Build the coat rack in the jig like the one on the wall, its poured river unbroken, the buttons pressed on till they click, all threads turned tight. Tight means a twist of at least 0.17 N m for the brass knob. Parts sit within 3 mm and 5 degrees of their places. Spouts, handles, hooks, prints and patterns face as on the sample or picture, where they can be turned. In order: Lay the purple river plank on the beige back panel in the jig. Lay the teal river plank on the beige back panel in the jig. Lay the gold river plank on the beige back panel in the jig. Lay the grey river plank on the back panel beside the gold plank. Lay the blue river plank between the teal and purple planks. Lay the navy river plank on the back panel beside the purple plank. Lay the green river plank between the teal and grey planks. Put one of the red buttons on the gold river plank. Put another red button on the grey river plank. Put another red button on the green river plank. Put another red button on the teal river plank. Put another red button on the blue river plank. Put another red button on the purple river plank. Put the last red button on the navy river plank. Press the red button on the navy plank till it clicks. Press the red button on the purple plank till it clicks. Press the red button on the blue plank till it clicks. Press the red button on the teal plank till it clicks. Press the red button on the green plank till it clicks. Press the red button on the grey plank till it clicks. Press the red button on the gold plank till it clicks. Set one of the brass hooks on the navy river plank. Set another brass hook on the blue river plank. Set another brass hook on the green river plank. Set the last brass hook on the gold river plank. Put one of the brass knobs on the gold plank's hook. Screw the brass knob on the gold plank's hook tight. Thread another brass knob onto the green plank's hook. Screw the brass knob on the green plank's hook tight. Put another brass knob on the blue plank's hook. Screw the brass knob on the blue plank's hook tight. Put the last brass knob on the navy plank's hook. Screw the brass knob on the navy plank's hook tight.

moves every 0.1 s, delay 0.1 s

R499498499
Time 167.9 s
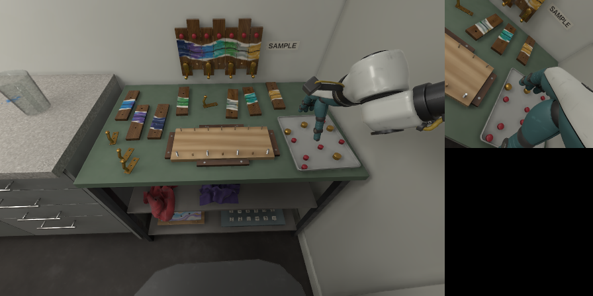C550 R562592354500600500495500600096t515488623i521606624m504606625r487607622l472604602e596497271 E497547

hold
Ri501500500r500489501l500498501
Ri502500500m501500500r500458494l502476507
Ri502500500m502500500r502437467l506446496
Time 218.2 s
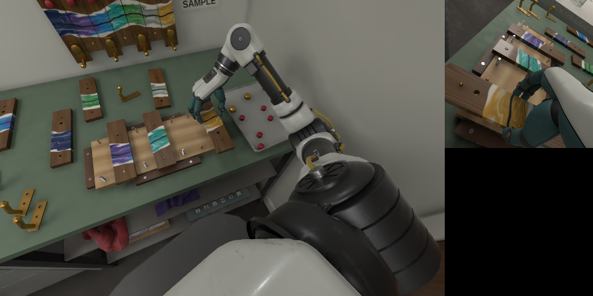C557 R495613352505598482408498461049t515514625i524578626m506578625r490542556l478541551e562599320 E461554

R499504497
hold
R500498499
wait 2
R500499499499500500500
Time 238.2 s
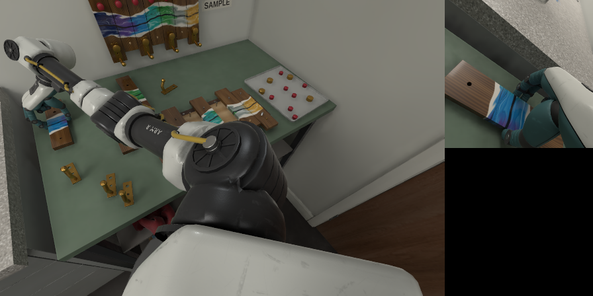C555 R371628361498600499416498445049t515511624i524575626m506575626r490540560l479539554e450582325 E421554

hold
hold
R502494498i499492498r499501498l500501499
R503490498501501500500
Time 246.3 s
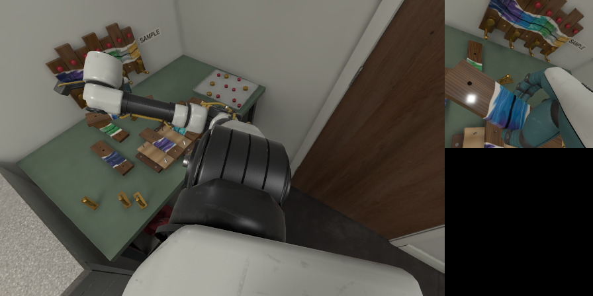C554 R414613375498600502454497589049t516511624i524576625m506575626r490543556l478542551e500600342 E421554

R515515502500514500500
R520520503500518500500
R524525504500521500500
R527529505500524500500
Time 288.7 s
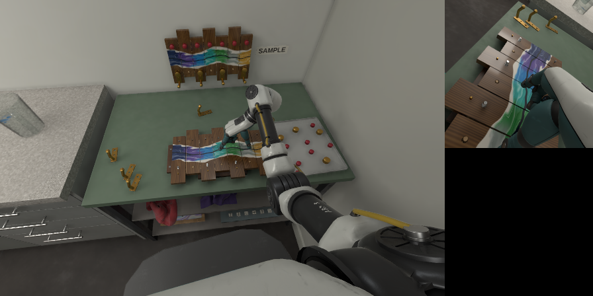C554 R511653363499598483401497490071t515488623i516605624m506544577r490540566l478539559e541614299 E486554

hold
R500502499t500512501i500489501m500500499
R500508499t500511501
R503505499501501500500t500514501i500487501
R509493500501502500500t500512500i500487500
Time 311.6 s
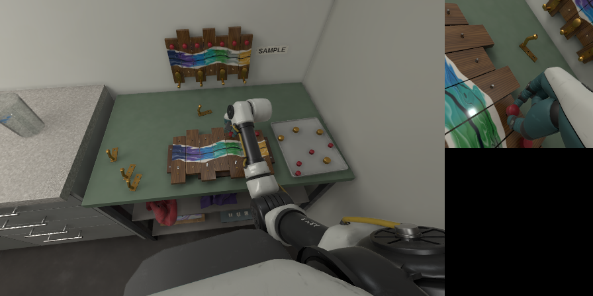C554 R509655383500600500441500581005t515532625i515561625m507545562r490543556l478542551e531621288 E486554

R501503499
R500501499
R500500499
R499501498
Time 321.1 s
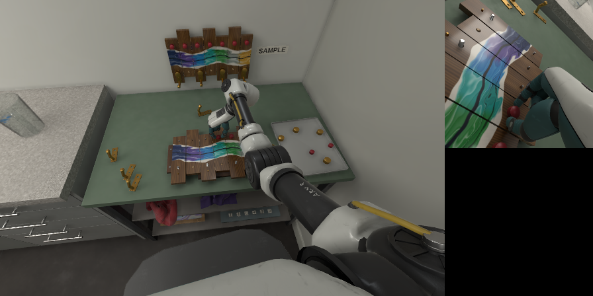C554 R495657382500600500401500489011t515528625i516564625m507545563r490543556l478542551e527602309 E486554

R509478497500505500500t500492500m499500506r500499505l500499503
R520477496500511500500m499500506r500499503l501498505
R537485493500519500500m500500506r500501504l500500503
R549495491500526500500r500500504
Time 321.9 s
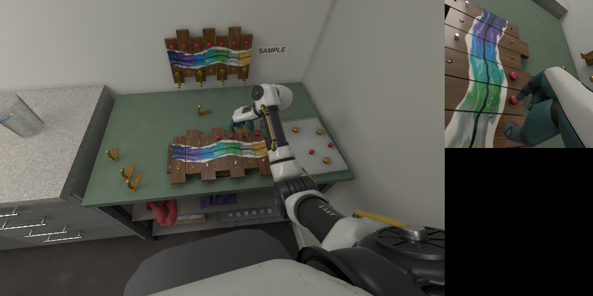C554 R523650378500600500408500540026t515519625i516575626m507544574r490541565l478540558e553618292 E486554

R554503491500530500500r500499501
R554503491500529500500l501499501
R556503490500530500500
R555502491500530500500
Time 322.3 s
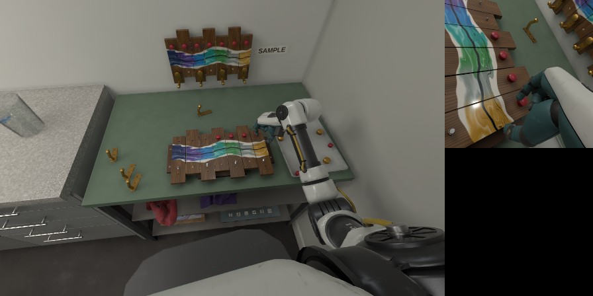C554 R544652375500600500430500571026t515519625i516575626m507544574r490540566l479539559e568620282 E486554

R554503491500530500500
R554503491500529500500
R555503491500529499500
R553502492500529499500
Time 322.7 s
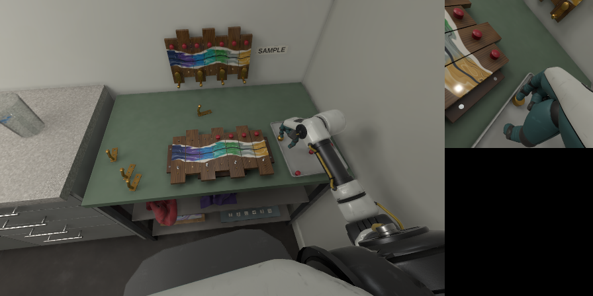C554 R570654371500600500470500595026t515519625i516575626m507544574r490540566l479539560e590613268 E486554

R549503492500527500500
R542502493500524500500
R532501495500518500500
R521501497500512499500
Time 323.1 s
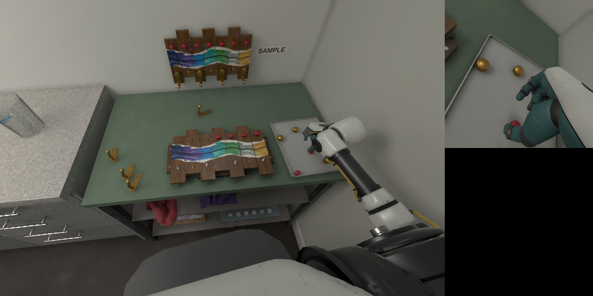C554 R588655368500600500503500600026t515519625i516575626m507544574r490540566l479539560e598608264 E486554

R511500498500507499500
hold
hold
hold
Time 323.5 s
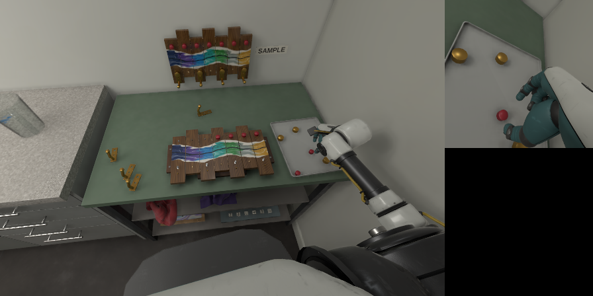C554 R594655367500600500515500599026t515519625i516575626m507544574r490540566l479539560e600606263 E486554

hold
R499507500t500506500i500495500
R499515500
R499519500t500506500i500495500
R499517500t500505500i500495500
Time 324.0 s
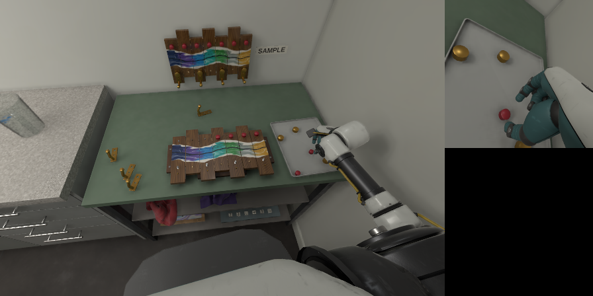C554 R594659367500600500515500599020t515523625i516572626m507544574r490540566l479539560e598608263 E486554

R499513500t499505500i499495500
R499509500t499505500i499495500
Rt500505500i500494500
Rt500505500i500494500
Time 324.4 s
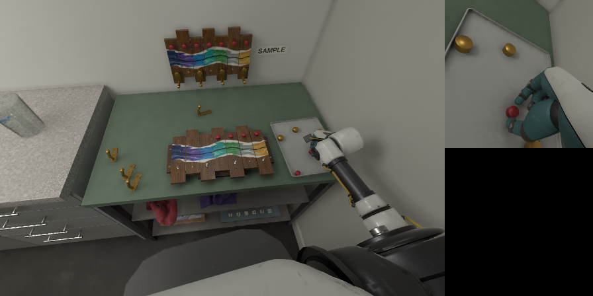C554 R594665368500600500515500599010t515530625i515566626m507544574r490540566l479539560e594612263 E486554

Rt500505500i501494500
Rt500503499i500496499
R499499499t501507497i501493497m500500499r500500499l500500499
Rt501512496i502489496m500500497r500500497l500500497
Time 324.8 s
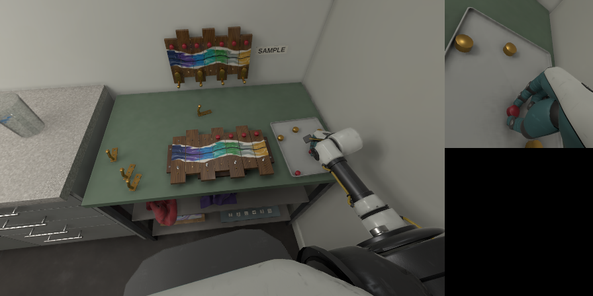C554 R594665368500600500515500599006t515531625i515562626m507544574r490540566l479539560e594612263 E486554

Rt501513496i502489496l501500497
Rm500500497r500500497
Rm500500497r500500497l501501497
Rm500500497
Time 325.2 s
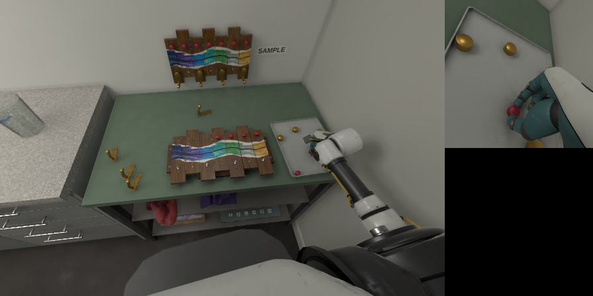C554 R594666367500600500515500599005t515532624i516561625m507544570r490540562l479539556e594612263 E486554

Rm500500497r500500497l500500498
Rm500500497r500500497l500500498
R499498500
R494492501500498500500m500500497r500501498l500501498
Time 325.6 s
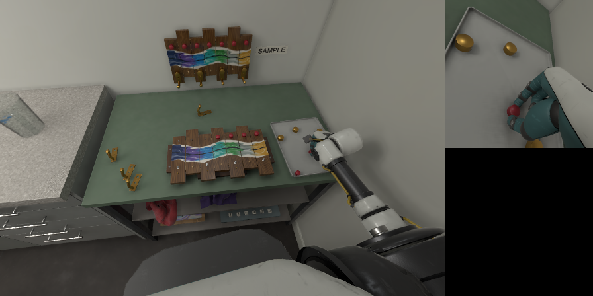C554 R594666367500600500515500599005t515532624i516562625m507544566r490540559l479540553e594612263 E486554

R486482501500495500500
R473478503500490500500
R459483504500484500500t502512497m500501498r499501499l500501499
R449488505500480500500
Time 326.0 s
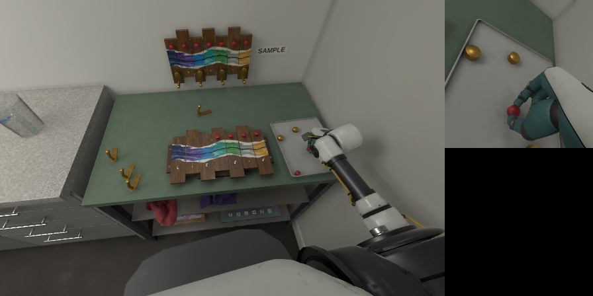C554 R586660368500600500505500600005t515532624i516562625m507544564r491541557l479540552e592613264 E486554

R445489506500478500500
R447489506500479500500r500502499
R447490506500479500500
R447490506499479500500
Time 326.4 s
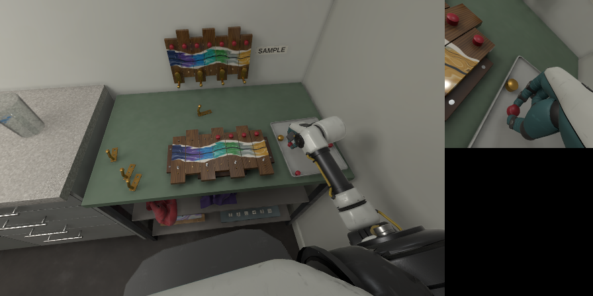C554 R567656371500600500478500598006t516533624i516562625m507545563r490542556l478541551e583618268 E486554

R447489506499479500500
R447490505500479500500
R447493505500479501500
R446494506500478501500
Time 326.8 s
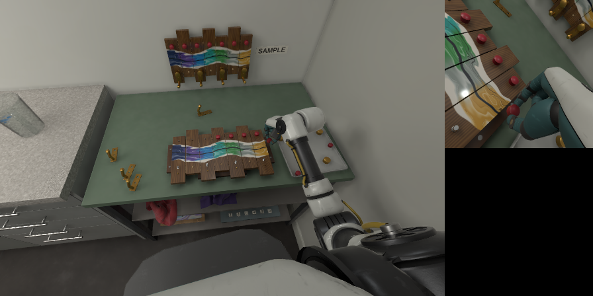C554 R542652373500600500446500584006t516533624i516562625m507545563r490543556l478541551e562623279 E486554

R446495506500479500500
R445496505500479500500
R445496505500478500500
R446495505500478500500
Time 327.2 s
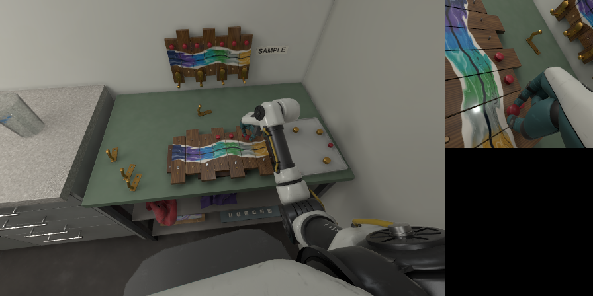C554 R523651375500600500426500567006t516533624i516562625m507545563r490543556l478541551e547623285 E486554

R447495505501479500500
R446496505501479500500
R447496505500479500500
R450498505500480500500
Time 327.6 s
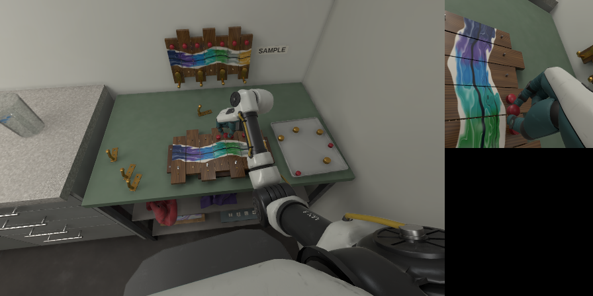C554 R498650378500600500407500537006t516533624i516562625m507545563r490543556l478541551e526614296 E486554

R458504504500483500500
R470509502500488501500
R484511500
R494509499501498500500
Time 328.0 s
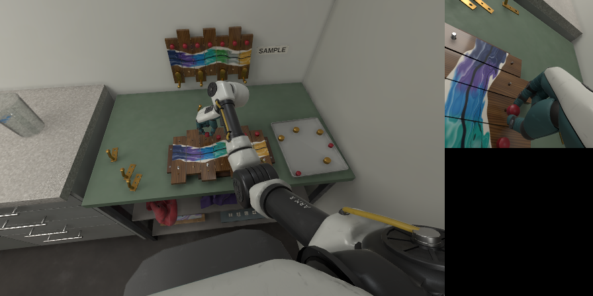C554 R483652380500600499401500517006t516533624i516562625m507545563r490543556l478541551e519607301 E486554

R499504499
hold
hold
R500502499
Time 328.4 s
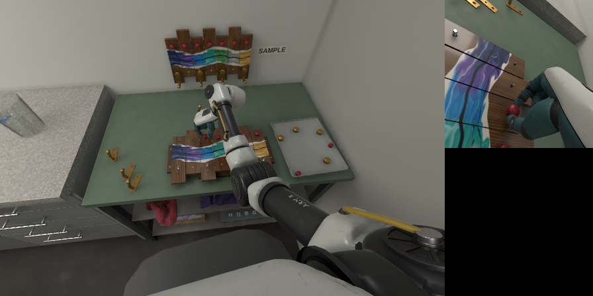C554 R482655380500600500401500515006t516533624i516562625m507545563r490543556l478541551e518607302 E486554

R500505500
R500504500
R500501500
R500501499
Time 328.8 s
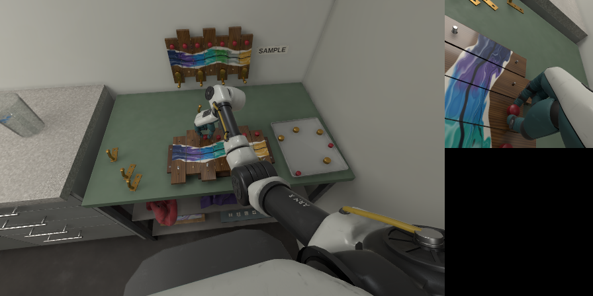C554 R482657381500600500401500515006t516533624i516562625m507545563r490543556l478541551e519607302 E486554

R499502498
hold
hold
hold
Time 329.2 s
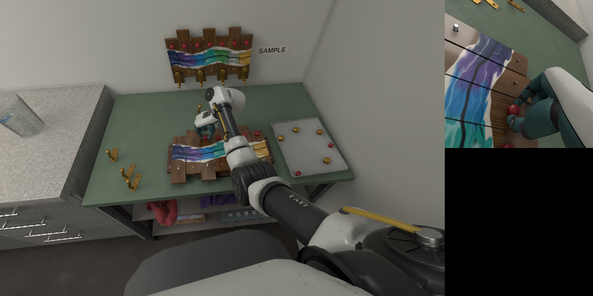C554 R482658380500600500401500515006t516533624i516562625m507545563r490543556l478541551e519607302 E486554

R500499499t500506499i501495499
R500500499t500499500i500499500
R500499499t500498500i500502500
R499496499t500496500i500504500
R499489499t500489500i500510500m500500502r500499502l500499501
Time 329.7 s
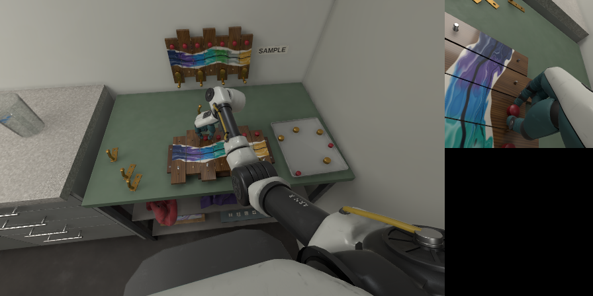C554 R482658380500600500401500515009t515531625i516564625m507545563r490543556l478541551e519607302 E486554

R501483498500501500500t500488500i500512500m500499506r500497503l501497503
R509478495500505500500i500508500r500498506l500498505
R519477490500510500500m499500506r500499504
R533485484500516500500m499500506l500500502
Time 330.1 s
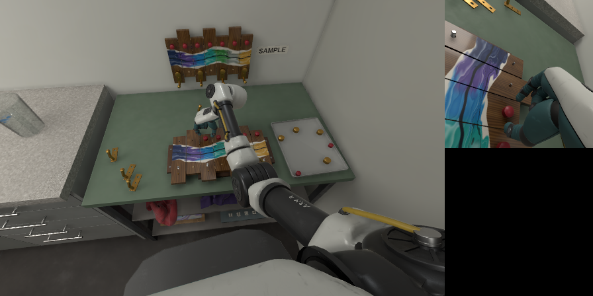C554 R485651379500600500402500520025t515519625i516575625m507544568r490540561l478539555e521611299 E486554

R544495479500521500500r500500502l501500502
R551501477499525500500m500499503
R552502477499526500500r500500502l501500502
R551502477500526500500r500500502l500500502
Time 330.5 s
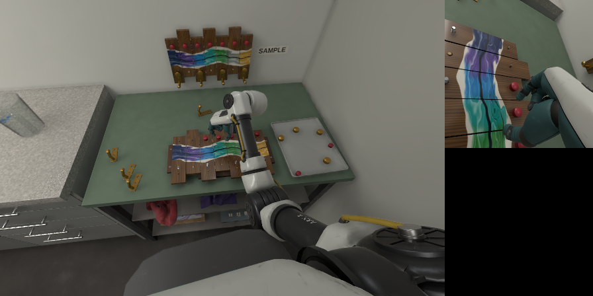C554 R503649372500600500413500549026t515518625i516575625m506544574r490540563l479539557e533623284 E486554

R550502477500525500500r500500502
R550502478500525500500r500500502
R550502478500525500500i499500500
R551502477500525500500
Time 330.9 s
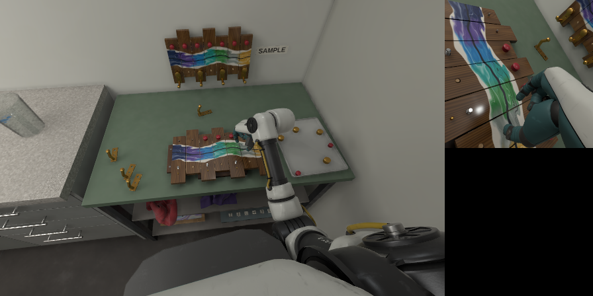C554 R524651363499600501437499577026t515518625i516575625m506543574r490540566l478539559e552629269 E486554

R551502477499525499500
R551503478499525499500
R550504478500525500500
R550505478500526500500
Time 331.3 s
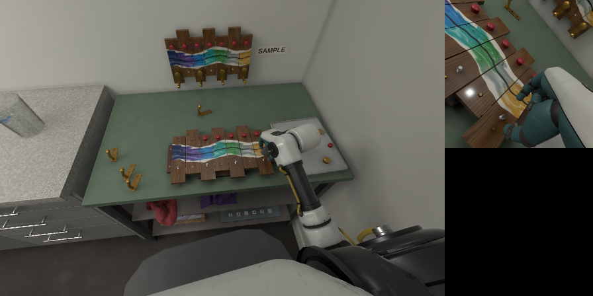C554 R546652353500600500468500595026t515518625i515575625m506543574r490540566l478539559e574625254 E486554

R548505479500525500500
R544504481500523500500
R539504483500520500500
R529503487500515500500
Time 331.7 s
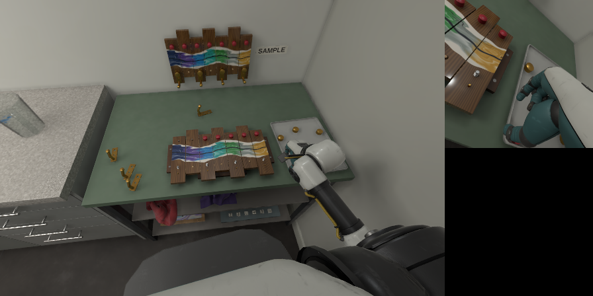C554 R566654345500600500502500600026t515518625i515575625m506543574r490540566l478539559e595612244 E486554

R519502492499510500500
R509500497499506499500
R502499499500502499500
hold
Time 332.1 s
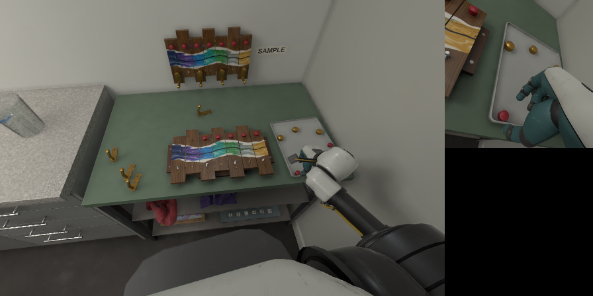C554 R573655342500600500515500599026t515518625i515575625m506543574r490540566l478539559e601607243 E486554

hold
R499499501
hold
hold
R499500502
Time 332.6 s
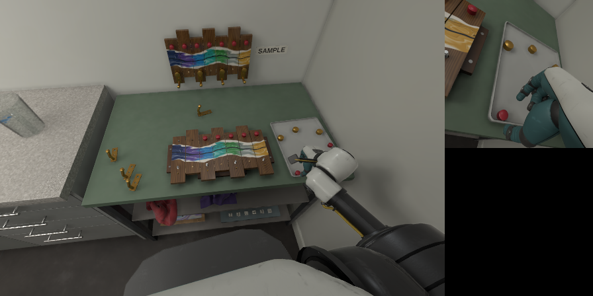C554 R573655342500600500515500599026t515518625i515575625m506543574r490540566l478539559e601607243 E486554

hold
hold
hold
R498507500t499506500i500495500
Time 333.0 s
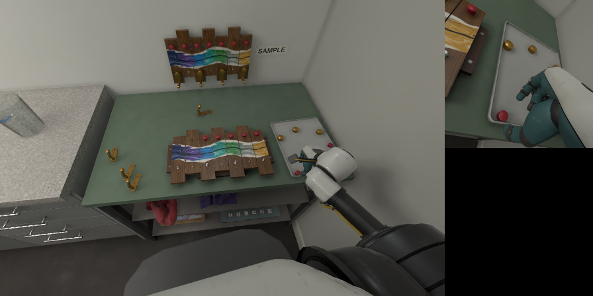C554 R574656342500600500515500599026t515518625i515575625m506543574r490540566l478539559e601607243 E486554

R499515500
R499519501t500506500i500494500
R499517501t500505500i500494500
R499514500t500505500i500494500
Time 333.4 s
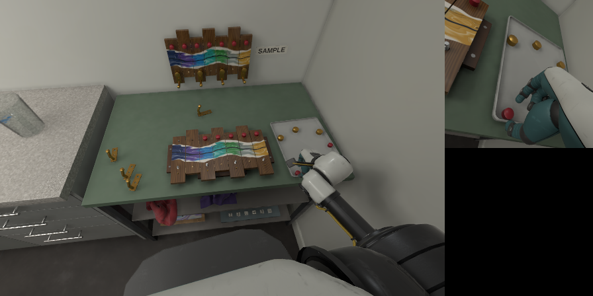C554 R574662342500600500515500599017t515524625i515570626m506543574r490540566l478539559e596612241 E486554

R499509500t500505500i500494500
R499504500t500506500i500494500
Rt500500499i500494500
Ri501493500
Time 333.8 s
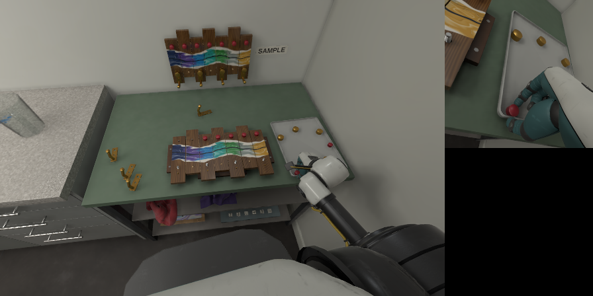C554 R574666342500600500515500599009t515529625i515563626m506543574r490540566l478539559e592614240 E486554

Rt500503499i500497499
Rt501509499i501494498m500500499r500500499
Rt501514497i501491496m500500497r500500497l501501498
Rt502514496i502489496
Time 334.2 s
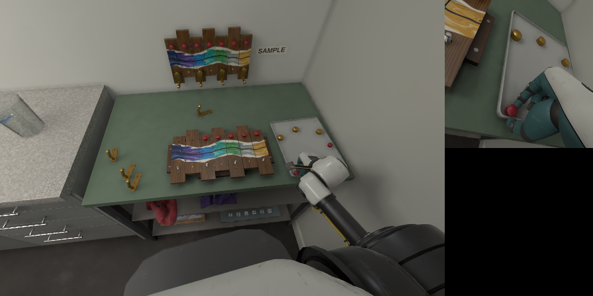C554 R574666342500600500515500599005t515531624i516558625m506543573r490540565l478539559e592614240 E486554

Rm500500497r500500497l501501497
Rt500502500i500499500m500500497r500500497
Rt500500501i500501501m500500497r500500497l500500498
Rm500500497r500500497l500500498
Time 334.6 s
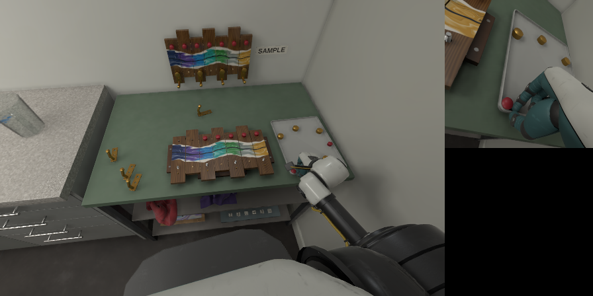C554 R574666342500600500515500599000t515538623i517553623m506543569r490540561l479540555e592614240 E486554

Rt500502500i500499500m500500497r500501498
Rt500503499m500501498l500501499
R499500501i500498499
Rt500503499
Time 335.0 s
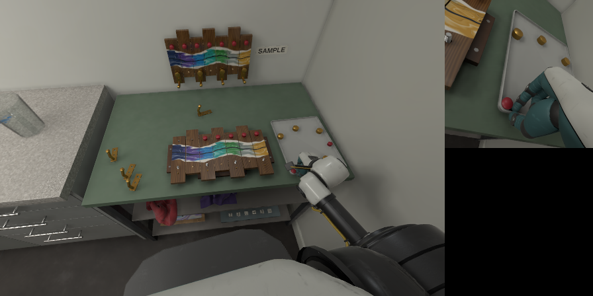C554 R574666342500600500515500599000t515538623i517553624m506544566r490541559l479541554e592614240 E486554

Ri500498500
hold
Rm500500501
hold
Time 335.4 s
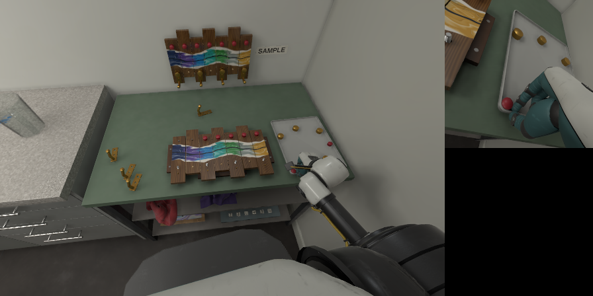C554 R574666342500600500515500599000t515538623i517552624m506544566r490541559l479541554e592615241 E486554

Rt500504499
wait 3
Ri501497499
hold
hold
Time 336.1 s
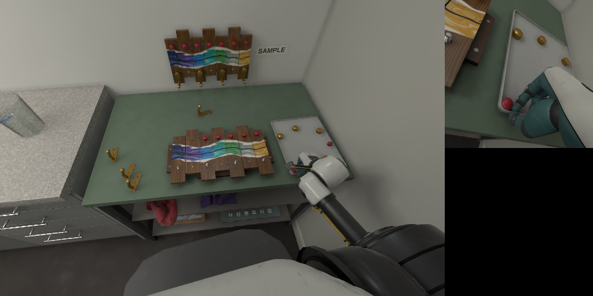C554 R574666342500600500515500599000t515539623i517552624m506544567r490541559l479541554e592614241 E486554

R499499501t500502500i500499500
R499497501t500501500i499500500
R499496501t500498500i499502500
R499494500t500496500i499505500
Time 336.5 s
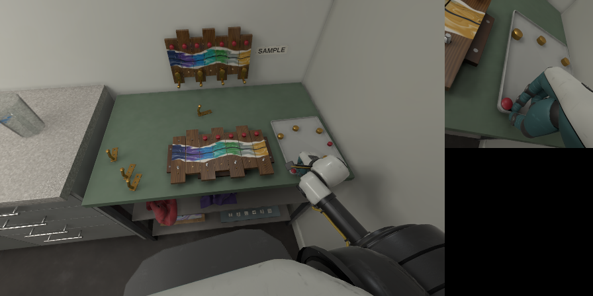C554 R574665342500600500515500599000t515538623i517553624m506545567r490541559l479541554e593614241 E486554

R498491500t500488500i499513500m500500502r500500502l500500501
R498487500t500483501i499519501
R496485502499495497500i499516501m500500502l500500502
R492484503499490494500t500492501i499510501m500500502r500500502
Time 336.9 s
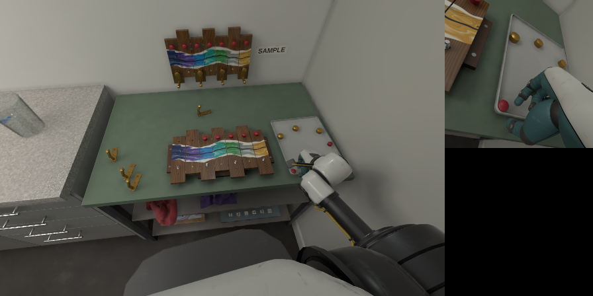C554 R573660343502600500512500599020t515522624i515571625m506544569r490541561l478541555e595612242 E486554

R490487504500487493500t500496500m500499505l500500502
R489490504500486493500r500500502
R491493503500488493500r500500502l500500502
R493494503500491495500
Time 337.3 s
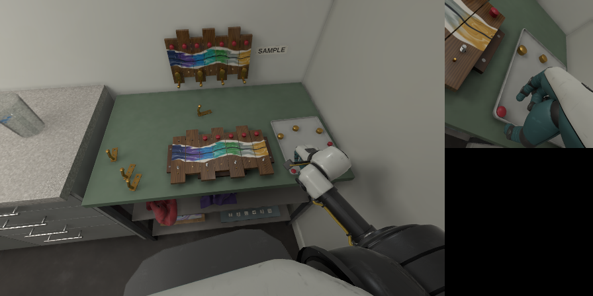C554 R570656344512599501494500600025t515519624i515575625m506543574r490541563l478541557e593614244 E486554

R496496502500495497500r499500502
Rl500499501
Rr500499501
Rr500499501
Rl501499501
hold
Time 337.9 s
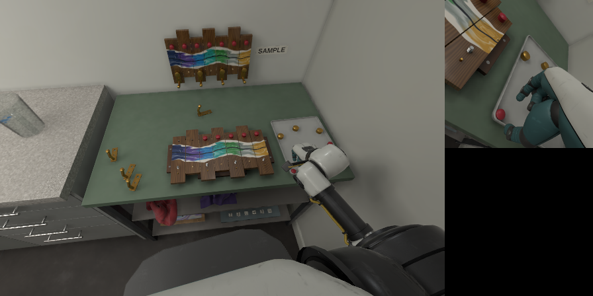C554 R569656344514599501489500599025t515519624i515575625m506543574r490540566l479539560e592615244 E486554

hold
R498499499
hold
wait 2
R499507501t500505500i500495500
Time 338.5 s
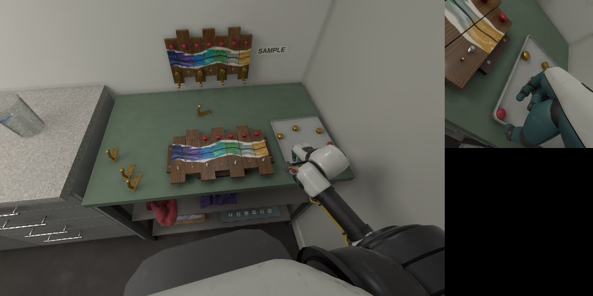C554 R569656344514599501489500599025t515519624i515575625m506543574r490540566l479539560e592615244 E486554

R499515501
R499519500i500495500
R498518500t500504500i500495500
R498513500i500495500
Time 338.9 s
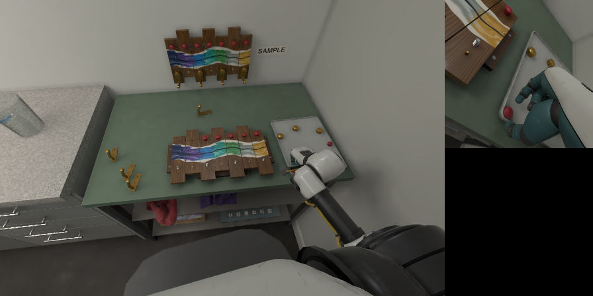C554 R569663344514599501489500599017t515524624i515569626m506543574r490540566l479539560e587619242 E486554

R499508501t500503500i500494500
R499504501t500504500i500494500
Ri501494500
Rt500504500i501494500
